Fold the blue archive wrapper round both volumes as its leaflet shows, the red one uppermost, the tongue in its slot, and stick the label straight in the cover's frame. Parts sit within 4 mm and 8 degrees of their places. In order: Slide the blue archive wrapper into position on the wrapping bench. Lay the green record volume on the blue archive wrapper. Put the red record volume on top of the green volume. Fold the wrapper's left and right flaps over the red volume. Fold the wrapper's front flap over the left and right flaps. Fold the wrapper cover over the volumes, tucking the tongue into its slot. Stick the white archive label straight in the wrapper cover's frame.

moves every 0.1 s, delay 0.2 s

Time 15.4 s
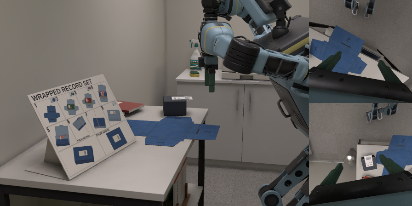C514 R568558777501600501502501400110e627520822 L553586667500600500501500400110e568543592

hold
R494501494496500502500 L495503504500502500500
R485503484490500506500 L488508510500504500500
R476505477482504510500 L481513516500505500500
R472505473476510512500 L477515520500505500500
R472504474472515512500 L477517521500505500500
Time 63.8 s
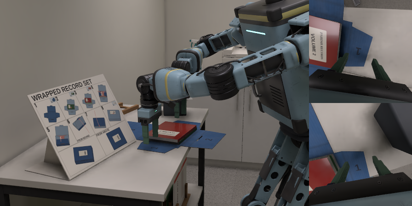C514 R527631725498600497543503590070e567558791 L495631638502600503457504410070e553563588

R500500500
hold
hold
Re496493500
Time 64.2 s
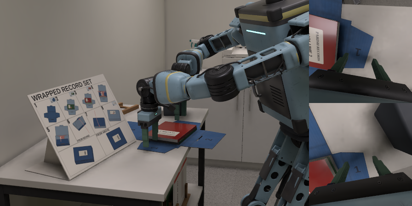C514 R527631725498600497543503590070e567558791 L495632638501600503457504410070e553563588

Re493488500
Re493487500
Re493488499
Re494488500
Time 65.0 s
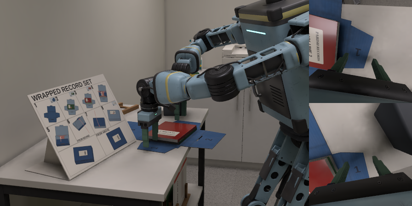C514 R527631725498600497543503590070e562549791 L495631638501600503457504410070e553563588

Re493489498
R500500499e493489497
Re493488497
Re495490498
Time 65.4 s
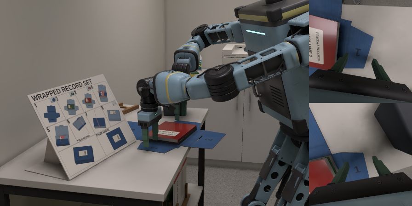C514 R527631725498600497543503590070e559544790 L495631638501600503457504410070e553563588

hold
hold
hold
hold
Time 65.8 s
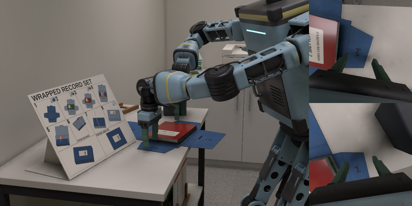C514 R527631725498600497543503590070e557542789 L495631638501600503457504410070e553563588

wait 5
R496507495499499500500 L502510502
R492514490499498500500 L503519504
R493513491 L503517505
R496508494 L502509505
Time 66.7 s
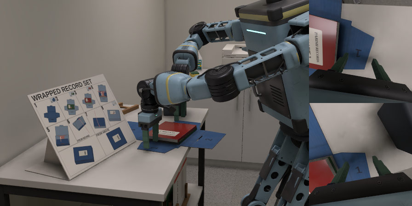C514 R526635723498600496541504591070e555543787 L496636639502600503457504410070e554565590

R498503495 L502504504
R498502495 L503503506
R498500496 L503501505
R499498498 L503499505
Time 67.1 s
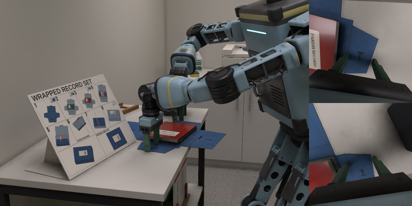C514 R524636721498600496541504591069e553544785 L496637641501600503457503410070e554566591

R499495498 L502496503
R499491498500500500500 L502492504
R498488496 L502489505
R498489496 L502489505
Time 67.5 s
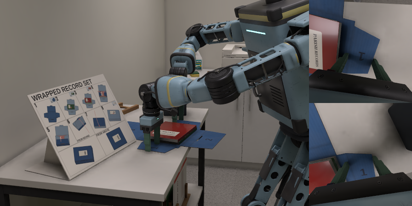C514 R524634721499600497541503591070e553544785 L497636641501600502458503409071e554566591

R500497500498500501500 L500497502502500499500
R501506503497500501500 L499507498503500499500
R502510504497500501500 L499510497504500498500
R502508504496500502500 L498508497504500498500
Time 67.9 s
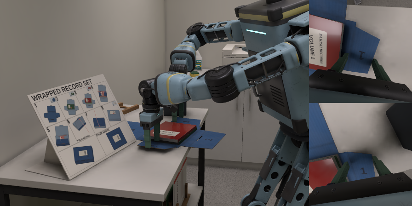C514 R524633721498600495541505591070e554543786 L497635641502600504458504410070e554566590

R501504502 L499504498
R500502501 L500502499
hold
hold
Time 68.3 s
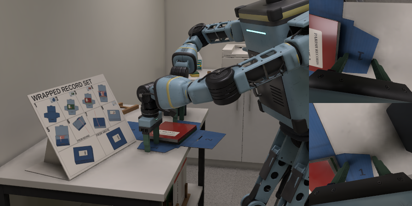C514 R525635722496600492541509591070e556544788 L496637640503600508458508410069e554567590

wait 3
R500502499502500499500e493498495 L501501501
R499503498505500498500 L502500503
R498503496 L502500504
R498501494
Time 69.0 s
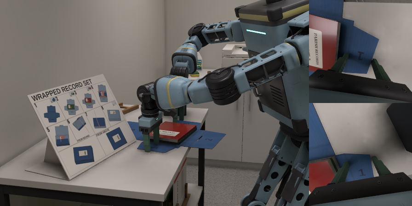C514 R525636722498600495541506591070e553543786 L496637641503600507458508410070e554567590

R498500497
R498499497
R498497497
R498495497 L501500502
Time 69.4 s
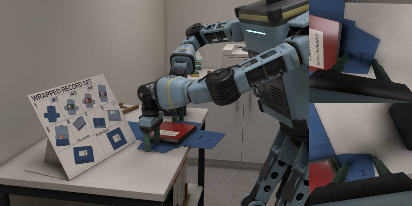C514 R524636721499600497541503591070e552544784 L497637641503600507458508410070e554567590

R498493497499500500500
R498492496
R498490495
R498491495
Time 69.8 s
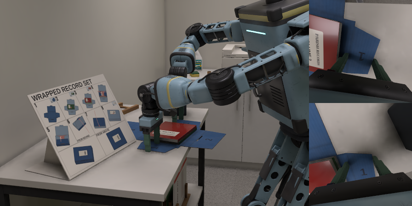C514 R524634721499600497541503591071e552543785 L497637641503600507458508410070e554567590

R500499500498500501500
R502507504497500502500
R502510505496500502500
R502509504496500501500
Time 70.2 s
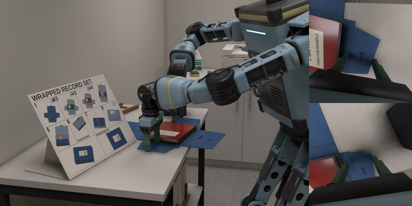C514 R524632720498600496541504591070e553543786 L497637641503600507458508410070e554567590

R500505503498500501500
R500502501 L500500502
hold
hold
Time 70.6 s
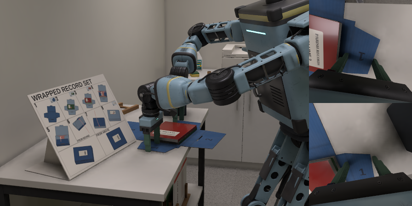C514 R525635722497600492541509591070e555543787 L497637641503600507458508410070e554567590

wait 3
R500502500
R500503500
hold
hold
R500503500
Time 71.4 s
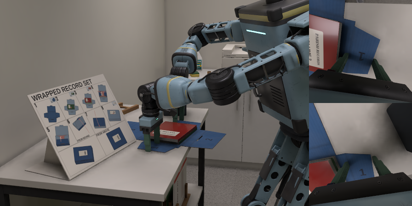C514 R525636722497600493541508591070e555544787 L497637641503600507458508410070e554567590

hold
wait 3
R499502499500500500500
R499502498502500499500
R498501496
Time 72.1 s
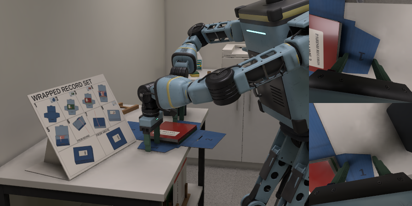C514 R525636722497600493541507591070e554544787 L497637641503600507458508410070e554567590

R498501496
R498500497
hold
hold
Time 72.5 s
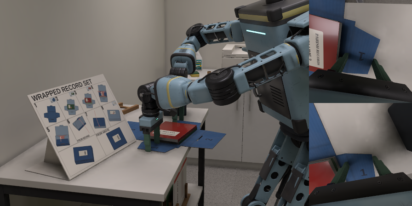C514 R525636721498600496541504591071e553544785 L497637641503600507458508410070e554567590

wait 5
R498498497
R498497497
R498496497
R499496497
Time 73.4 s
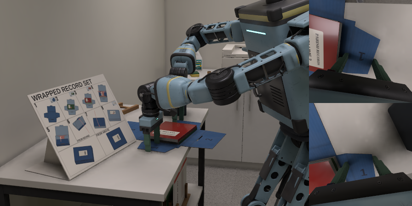C514 R524636721498600496541504591071e553544785 L497637641503600507458508410070e554567590

R498495497
hold
hold
hold
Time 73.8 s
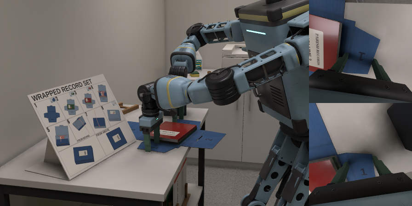C514 R524634721498600496541504591071e553543786 L497637641503600507458508410070e554567590

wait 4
R498496497
R498492496
R498490495
R497491494
R497494495
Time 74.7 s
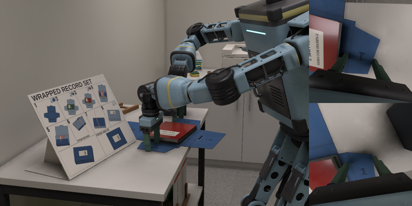C514 R524632721498600496541504591071e553542786 L497637641503600507458508410070e554567590

R498497496
R500504501 L500500501
R503511505 L499500499
R503513506497500501500
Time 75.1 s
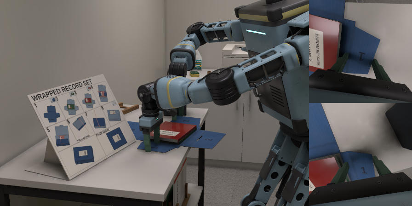C514 R524630720498600496541504591071e553542786 L497637641503600507458508410070e554567590

R502511505496500501500 L499500498
R500507502
hold
R500500500500500501500
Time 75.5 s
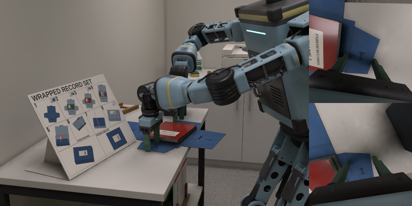C514 R525635722497600492541508591070e556544788 L496637641503600507458508410070e554567590

R500500500
hold
hold
hold
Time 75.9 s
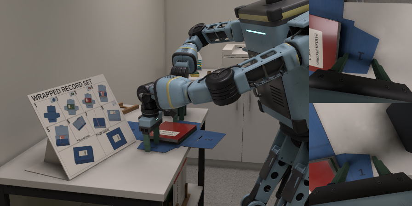C514 R525635722496600492541509591070e556544788 L496637641503600508458508410070e554567590

R499502498503500499500 L500500501
R498504496505500498500 L501500502
R498504495503500498500 L502501503
R497503494 L502501503
R498503496e494499495 L501500504
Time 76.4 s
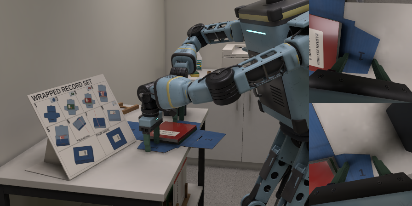C514 R525636721498600497541504591069e553544785 L497636641503600507458508410070e554567590

R497503495
hold
R497502495
R498500495
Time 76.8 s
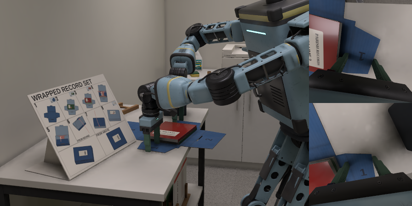C514 R524636721499600497541503591069e552544784 L497637641503600507458507410071e554567590

R498498495
R498496495
R497493495
R497492495
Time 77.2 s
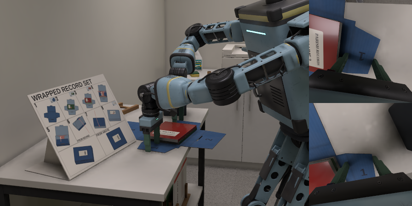C514 R524635720499600498541502591071e551544784 L497637641503600506458507409071e554567590

R497492495
R498494495
hold
R498499496
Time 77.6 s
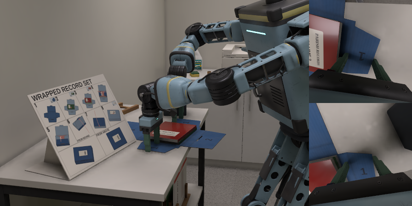C514 R524633720499600498541502591071e551543784 L497637641503600506458507409071e554567590

hold
R498499496498500501500
R497496495496500502500
R497492494495500502500
R497491494496500502500
